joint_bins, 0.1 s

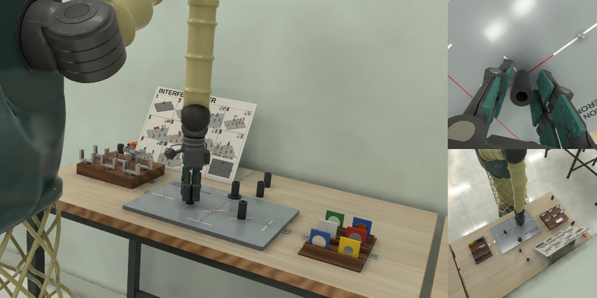R joints 123 6 -5 125 -27 2 -96, 546 -294 40, 1 0 -100, 90 43 0, 34. Torso joints 821. Base. Camera -799 -733 590, 93 24 -28, 27 -96 9

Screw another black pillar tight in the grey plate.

128 129 127 128 105 129 108 78 128 128 128 128
